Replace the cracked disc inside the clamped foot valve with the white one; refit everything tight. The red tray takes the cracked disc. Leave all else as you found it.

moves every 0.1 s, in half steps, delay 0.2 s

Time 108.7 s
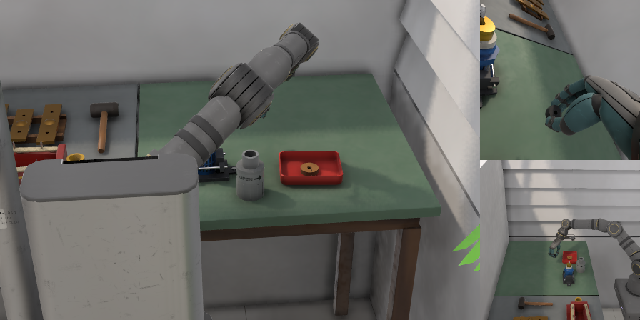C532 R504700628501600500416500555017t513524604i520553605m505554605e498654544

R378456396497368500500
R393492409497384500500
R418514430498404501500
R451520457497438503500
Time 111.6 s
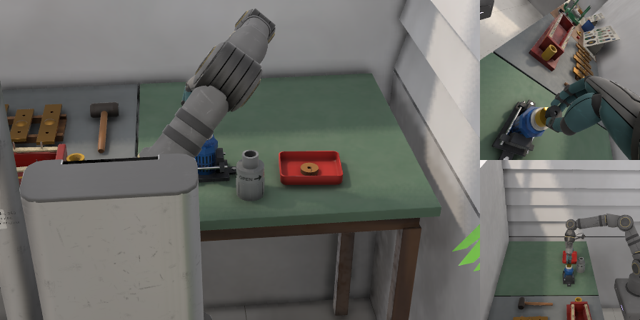C532 R480699608500600500410500544017t512523604i520552605m505554605e493635526

R500502500500650500500
R501502502500650500500
R501502502502640499500t503515496
R503502500502620499500
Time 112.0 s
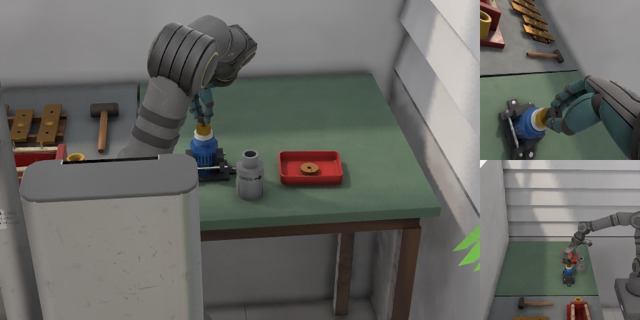C532 R480699608500600499462501592017t510524604i520552605m505554605e472622516

R501502502502602499500
R500502500501590502500
R498502501501586502500
R498502501500584500500
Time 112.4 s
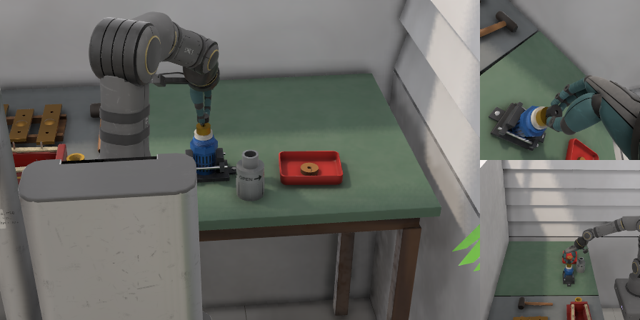C532 R480699608499600500529501596016t512525604i520553605m505555605e457620513

R498502501499584498500
R501500502499596498500t503512496i499492498m499490497e560508531
R503500503500616497500
R503500503502634496500
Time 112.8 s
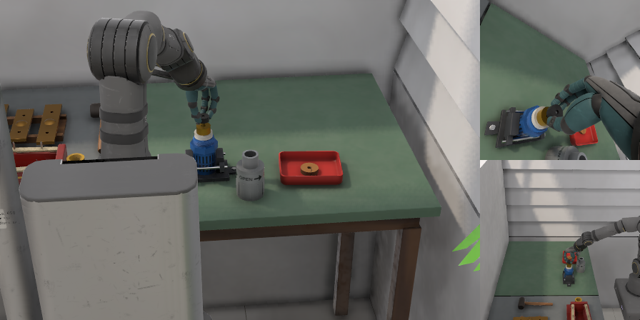C532 R480699608498600499564502576016t511526604i520554605m505556605e460620515

R503500503501644494500
R503500503499648496500e556564627
R501502502497650497500
R501502502497650497500
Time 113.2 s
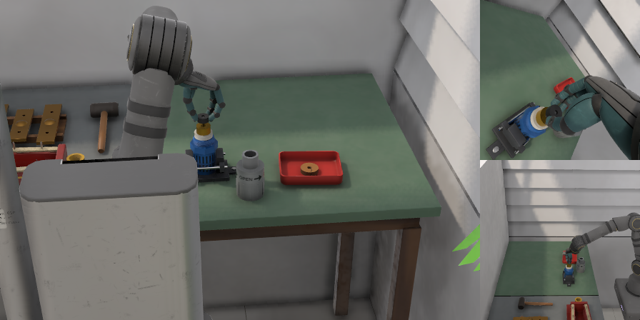C532 R480699608498600501600502503016t513524604i520553605m505554605e472626529

R502502499496650498500
R502502499496642498500e480566592
R500502500496628498500e469556575
R498500501496598498500t501515496m500493497
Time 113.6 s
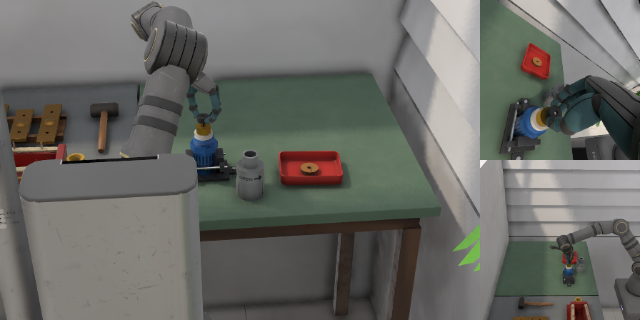C532 R481699608499600501571502430016t513523604i520552605m505553605e474637546

R498500501496560498500
hold
hold
R498500501500502500500
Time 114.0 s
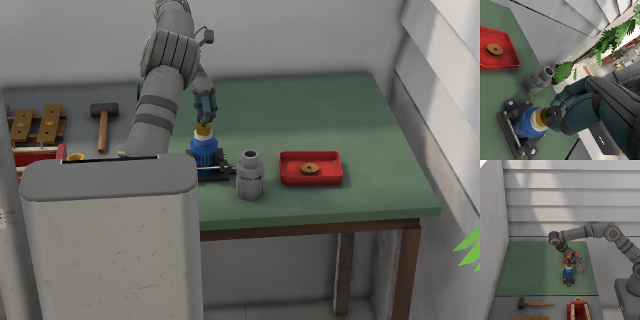C532 R481699608500600500543500410016t512524604i520552605m505554605e471642553

hold
hold
R500500500500498500500t501511497i499495498m500494498e490496498
R499500498500496500500t500504499i500498499m500498499e487494497
Rt500499500i500501500m500501500e485492497
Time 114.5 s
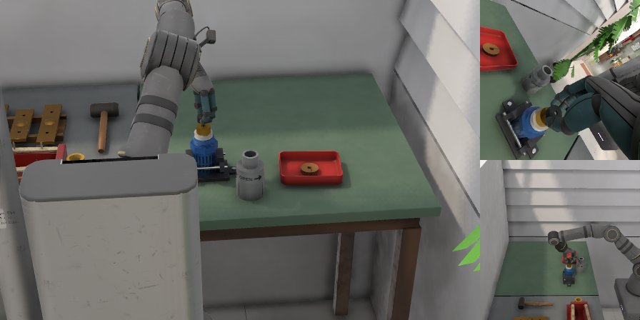C532 R481699608500600500543500410017t513524604i520552605m505554605e470642553

R499500498500490500500t500499500i500501500m500501500
R499500498500464500500t500498500i500502500m500502500
R500500500500434500500t500498500i500502500m500502500
R500500500500396500500t500494500i500507500m500505500
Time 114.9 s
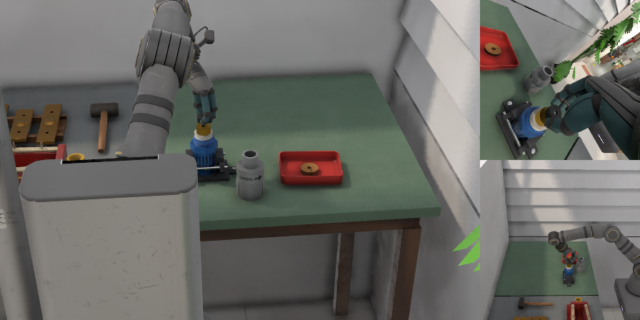C532 R480699608500600500549500413020t513522604i521554605m505555605e468641552

R500500500500370500500m500505500
R500498500500352500500t500497500i499505500
R500498500500346500500
R500498500499344498500
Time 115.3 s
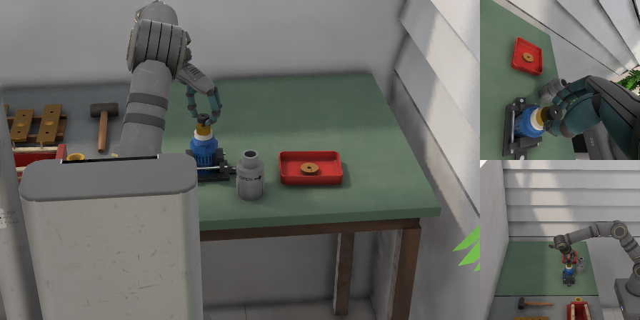C532 R480699608499600500591501458031t513517604i520561605m505561605e465631542

R499500498500344497500
R499500498502350499500
R499502498500356500500
R500500500500372500500
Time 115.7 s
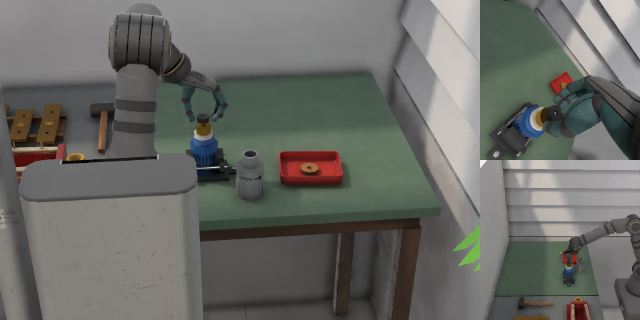C532 R480699608500600500592500540032t513517604i520561605m505561605e461622523

R501498502502390499500
R503496503503406500500
R503498503503414500500
R503498503503416500500
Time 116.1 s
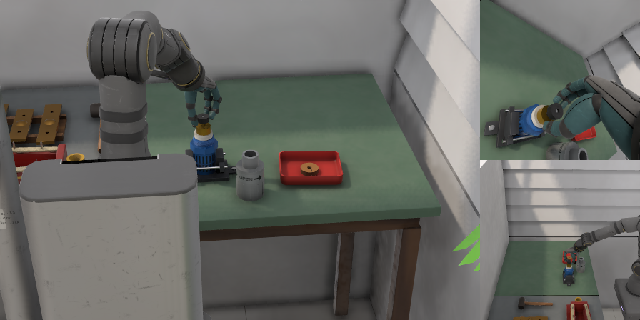C532 R480699607499600499549501587032t513517604i520561605m505561605e457620514

R503498503502414499500
R501498504503412500500
R501498504503402500500
R499498506503384500500
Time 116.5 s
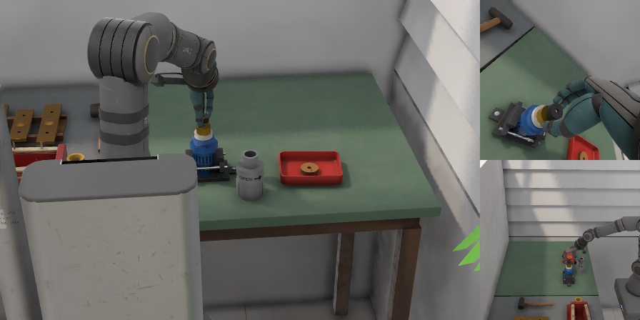C532 R480699607500600499499501600032t513517604i520561605m505561605e459620514

R498498504503364500500e584526558
R498498504501350502500
R501498502503344503500
R503498500501342502500
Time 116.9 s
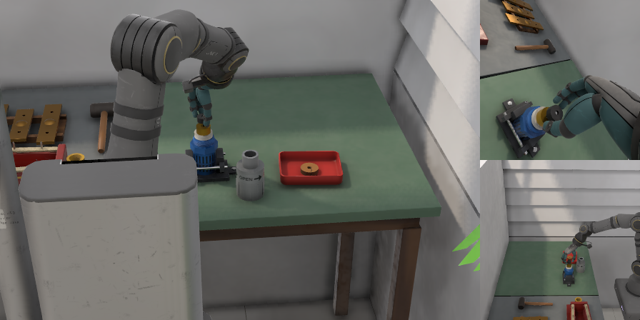C532 R480699608500600499433501574032t513517604i520561605m505561605e470623522

R502500499501342502500
R502502499500342500500
R502502499498350501500
R502502499498366501500
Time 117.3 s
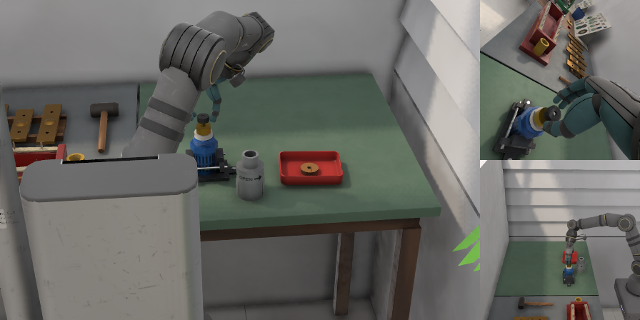C532 R480699608500600500400500507032t513517604i520561605m505561605e484634537

R502500499497394500500
R502500499499434498500
hold
R500498500500488500500
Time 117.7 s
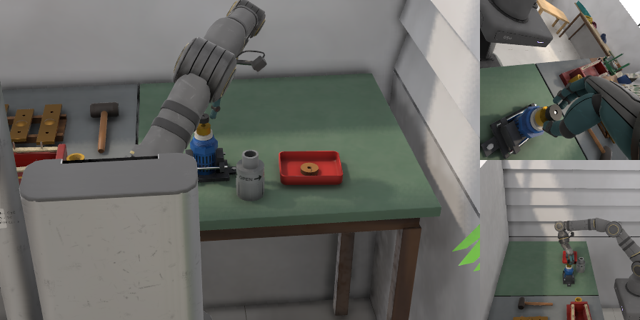C532 R480699608500600500417500444032t513517604i520561605m505561605e485645549

R500498500
hold
hold
R500500500t500502500i500498500m501498500
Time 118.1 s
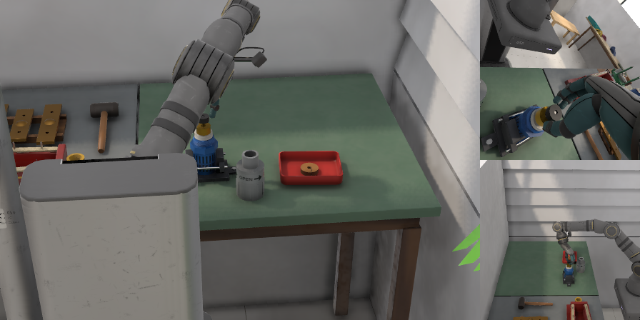C532 R480699608500600500419500442032t513517604i520561605m505561605e484646550

Rt500505500i500495500m501495500
Rt500505500m500495500
Rt500505500i500495500m500495500
Rt500504500i500495500m500495500
Rt500499500i500495500m500495500
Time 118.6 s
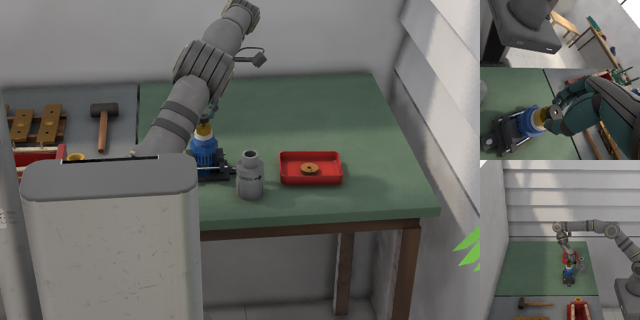C532 R480699608500600500419500442022t513521605i520556605m505555605e484646550

Ri500495500m500495500
Rt500505499i500498499m500498499
Rt501512497i499497498m500497498
Rt501518496i499495498m499495497
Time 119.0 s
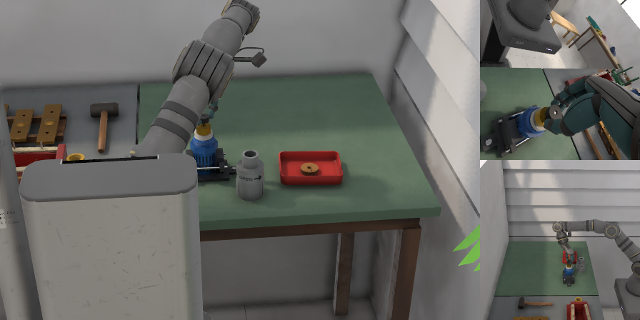C532 R480699608500600500419500442020t513520605i520553606m506553606e484646550

R500500500500502500500i499494498m499494497
R500498500500526500500t501515496i499493498m499493497
R500498500500556500500
R498498501500596500500t500511497i499495499m500495498
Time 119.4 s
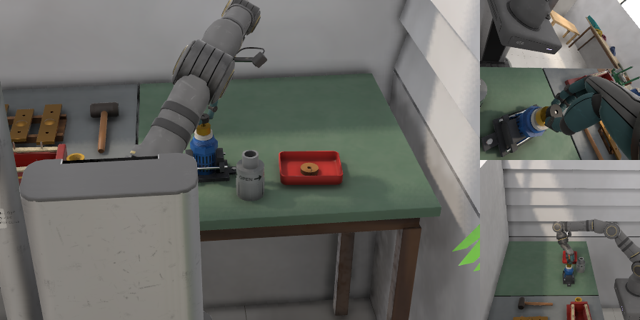C532 R480699608500600500417500444017t513523605i520553605m505553605e485646549

R498500501500626500500t500510497
R498498501500646500500
R498498501500654500500
R501498502501658502500t500513496
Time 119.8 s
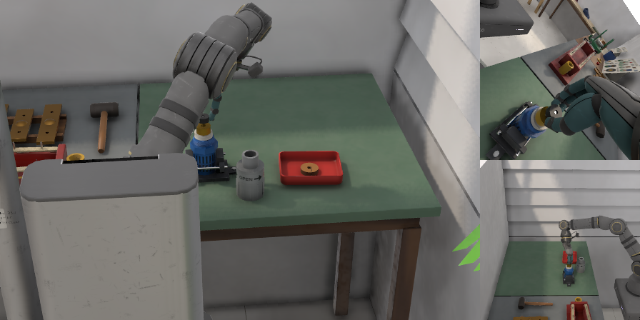C532 R480699608500600500401500510018t513522604i520553605m505553605e485636538

R501500502501658502500t501515496i500495498m500494498
R501500502500658500500t501516495i499495498
R503500500500658500500
R503500500500640500500
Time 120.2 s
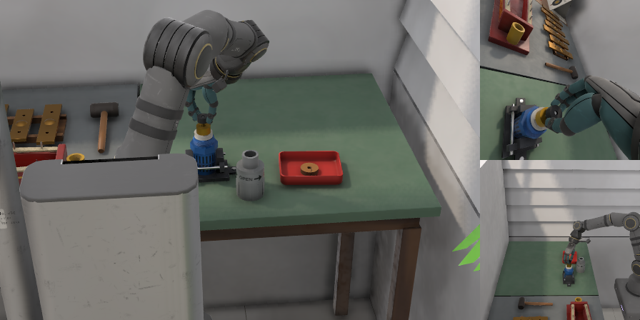C532 R480699608500600499443501582017t512523604i520552605m505553605e472624523

R503500500502618499500t502515496i499494498m500493497
R503500500502598499500
R501500502502586499500
R500500500502582499500
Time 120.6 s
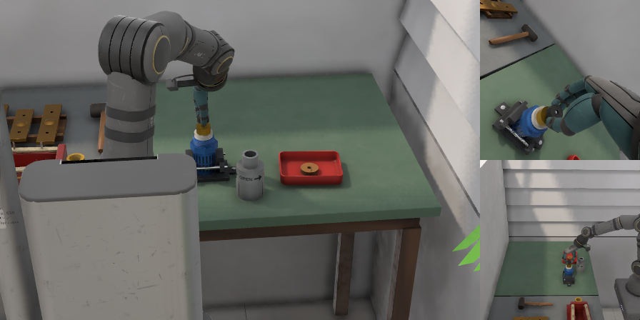C532 R480700608500600499506501600017t513524604i520553605m506554605e460620515

R498500501500580500500
R498500501500580500500
R501500502500586500500
R501500502500604497500
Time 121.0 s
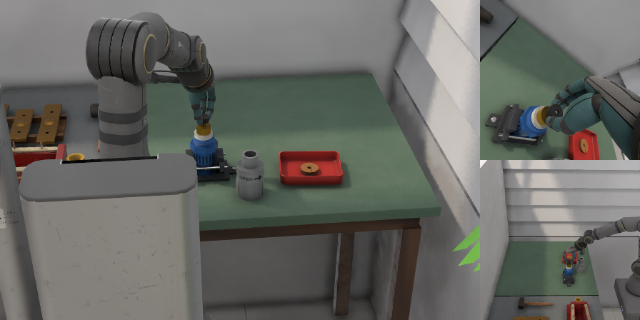C532 R480700608499600499543501590017t512525604i520554605m506555605e457620513

R501498502500626497500
R503498503499644496500t502512497i499491498m499490497
R504498502499654496500e541538612
R503498500499658496500
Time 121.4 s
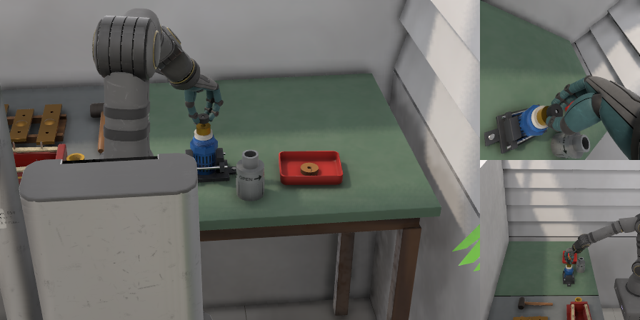C532 R480699608498600500592502539017t513524604i520553605m505554605e460621521

R502500499499660496500
R499500498497660497500t501515496i499494498m500493497
R499500498497656497500
R499500498497640500500
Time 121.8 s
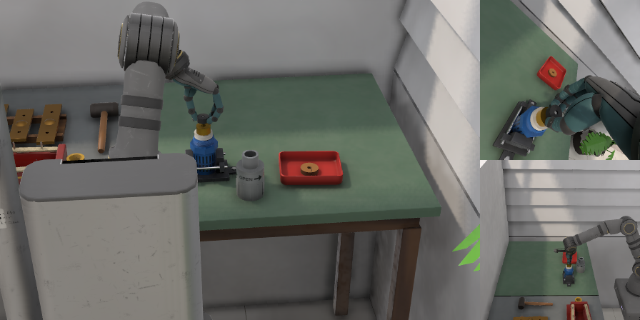C532 R480699608499600501593501464017t513523605i520552605m505553606e465630540

R499500498497618500500
R499500498499578498500
R500500500499542498500
Rt501512496i499495498
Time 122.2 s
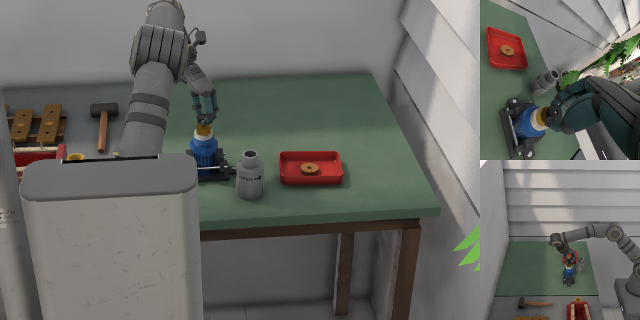C532 R480699608500600500549500413017t513523605i520553605m506553605e467640552

Rt501511497m499494497
Rt501510497
Ri499496499
Rt501505499i499498500m500497499
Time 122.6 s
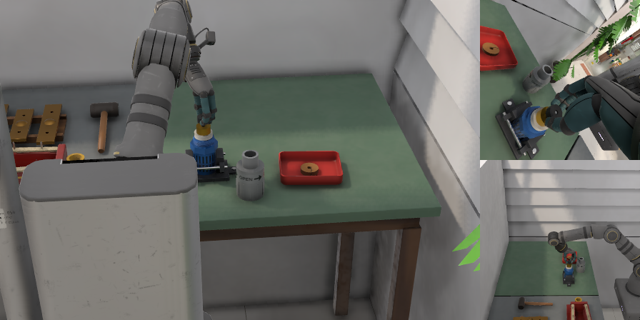C532 R480699608501600500543500410017t513523604i520553605m505553605e467641553

R499498498500498500500t500501500i501500500m501500500
R499498498500496500500t500499500i500501500m501501500
R500500500500494500500t500499500i500501500m500502500
R500500500500478500500t500498500i500502500m500502500
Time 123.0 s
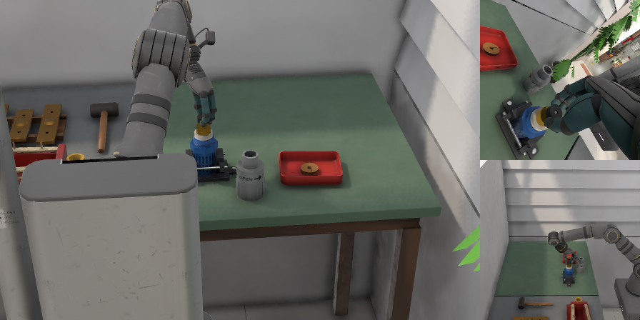C532 R480699608501600500544500410020t513522605i521554605m506554605e467641553

R500500500500450500500t500498500i500503500m500503500
R500498500500414500500t499494500i500506500m500506500
R500498500500382500500t500496500
R503498500500360500500t500498500i500504500
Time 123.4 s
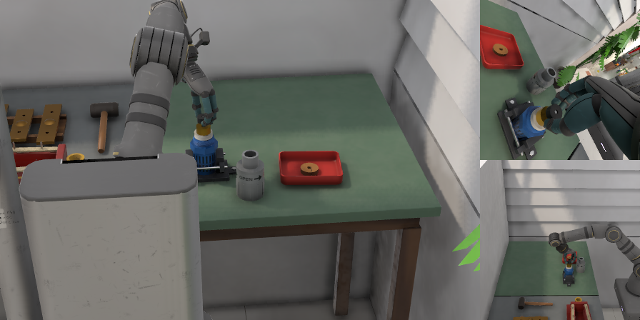C532 R480700608500600500568500427028t513518605i520559605m506559605e466638550

R501498502500348500500
R500498500500344500500
R500498500500344500500
R499500498499346498500
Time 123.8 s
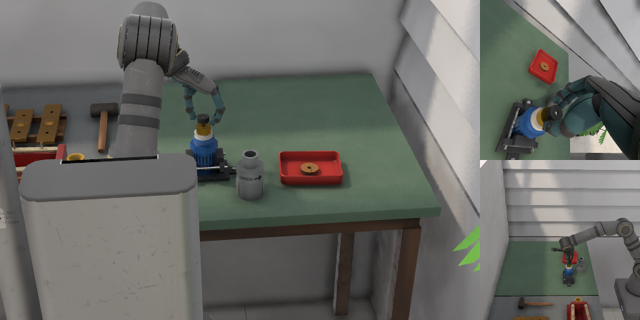C532 R480699608500600501599501489032t513517605i521561605m505561605e463627535

R499500498500352500500
R499500498500362500500
R500500500503382500500
R501498502503398500500
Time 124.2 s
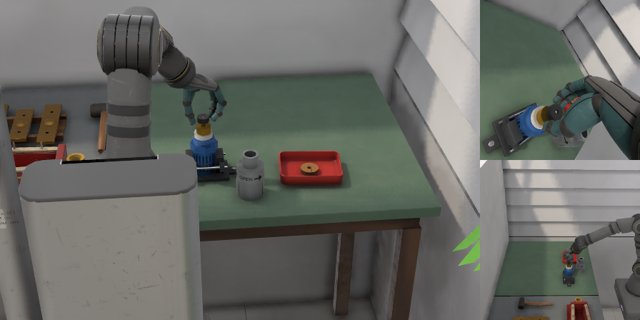C532 R480700608499600499576502565032t513517605i521561605m505561605e459620518

R503498503504412499500
R504496505502416499500
R504498505502416499500
R503498503502414499500
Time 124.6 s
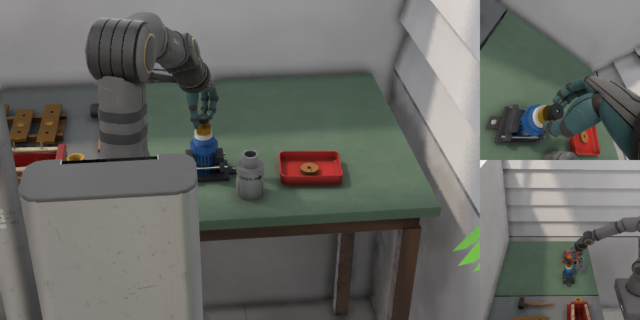C532 R480700607499600499533501594032t513517605i521561605m505561605e458620513

R501498504503412500500
R499498506503398500500
R498498504503376500500
R498498504501358502500e583530566
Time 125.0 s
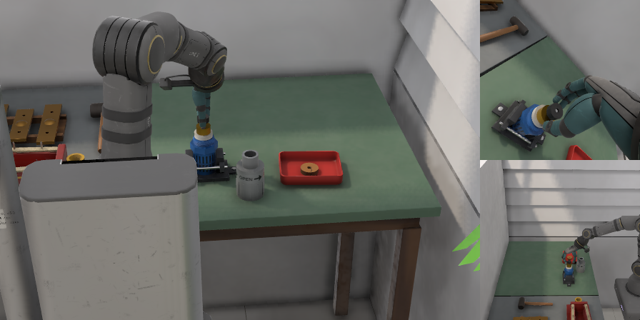C532 R480700608500600499486501599032t513517605i521561605m505561605e461620516

R500498503503346503500
R501498502503344503500
R502500499501342502500
R503500497501344502500
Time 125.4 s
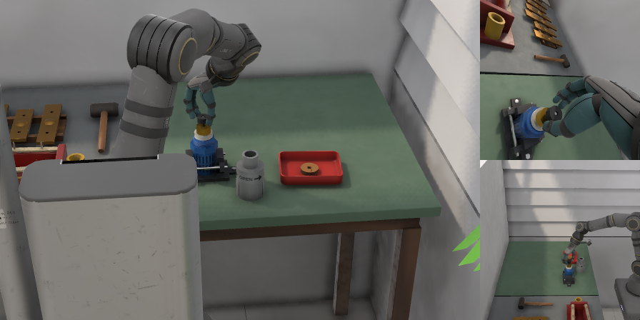C532 R480699608500600500420500559032t513517605i521561605m505561605e475626528

R502500499500344500500
R502500499498356501500
R502500499497374500500
R502500499497410500500
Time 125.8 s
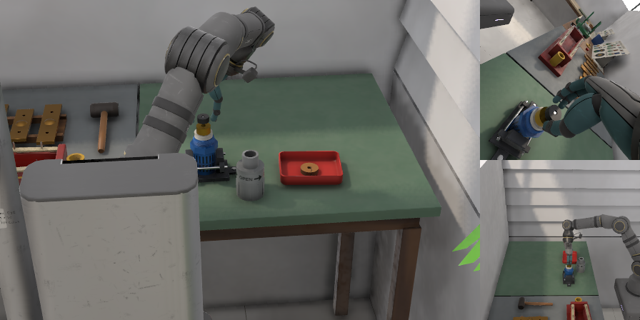C532 R480699608500600501402500479032t513517605i521561605m505561605e484639543

R502498499500448500500
R500498500500478500500
hold
hold
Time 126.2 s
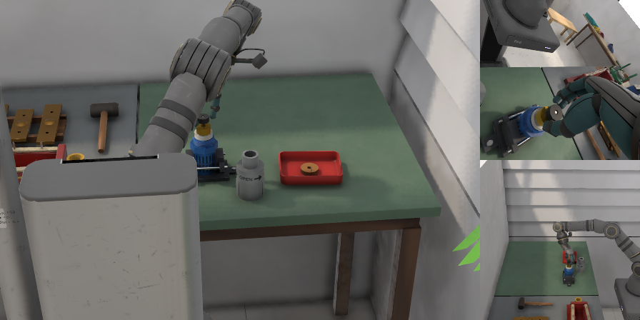C532 R480699608500600500418500442032t513517605i521561605m505561605e483645550

R500500500
hold
hold
R502500499
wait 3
Rt500505500i499496500m500496500
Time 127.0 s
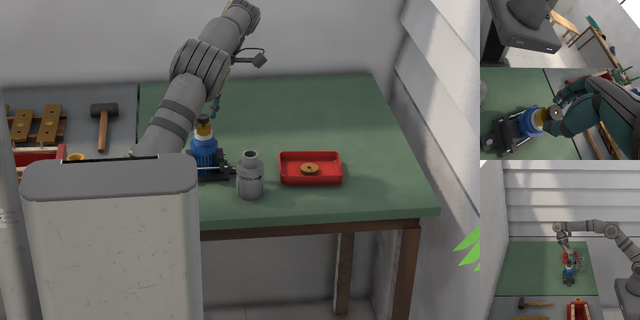C532 R480700608500600500418500442032t513517605i520561605m505561605e483645550

Rt500507500i499495500m500495500
Ri500495500m500495500
Rt500505500i500495500m500495500
Rt500500499i500495500m500495500
Ri500495500m500495500
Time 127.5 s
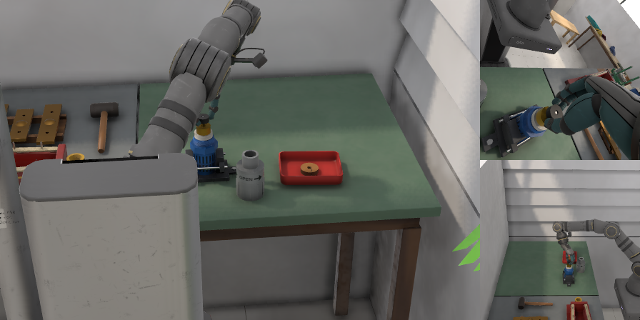C532 R480700608500600500418500442021t513522605i520555605m505555606e483645550

Rt500503499i500499499m500499499
Rt501510498i500498499m500498498
Rt501516496i499496498m500495497
Rt501518495i499493498m499493497
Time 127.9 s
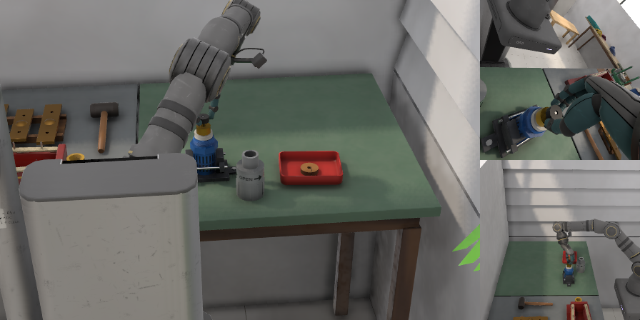C532 R480700608500600500418500442019t513522604i520554605m506554605e483645550

R500498500500508500500t501516496
R499498498500536500500
R499498498500572500500
R497498500500608500500
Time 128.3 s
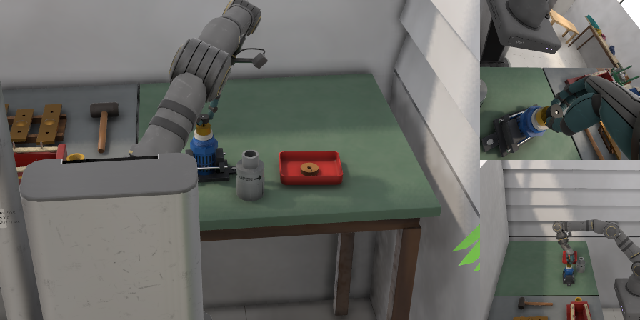C532 R480700608500600500414500450017t512524604i520553605m505554605e483645549

R498498501500634500500
R498498501500650500500
R498498501500658500500t502514496i499494498m500495498
R500500500501660502500t502516495i499493498
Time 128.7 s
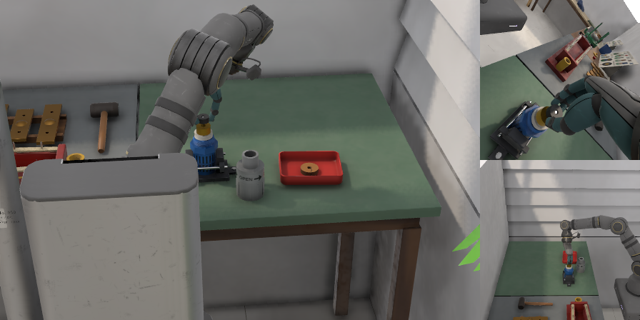C532 R480700608500600500402501518017t512523605i520553605m505553605e482634537

R501500502501658502500
R501500502500658500500
R503498500500652500500
R502498499502632499500
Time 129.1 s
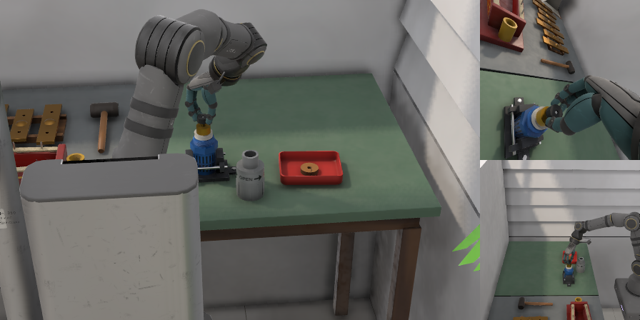C532 R480700608500600499442501581017t512523604i521553605m505553605e470623523

R502498499503608500500
R500500500502592499500
R500500503502584499500
R500500503502582499500t502513496i498491497m500493497
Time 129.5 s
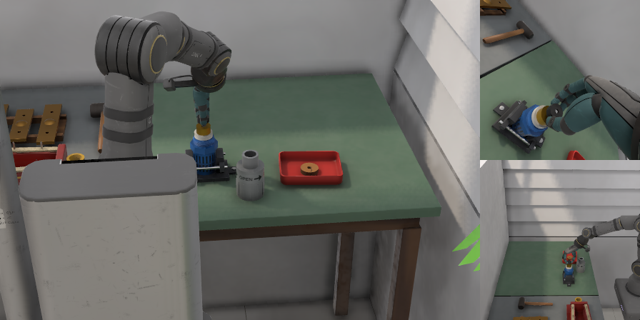C532 R480700608499600499511501599017t513525604i521555605m505554605e459620514

R500498503502580499500
R500498503502580499500
R501498502499592498500
R501498502500614497500
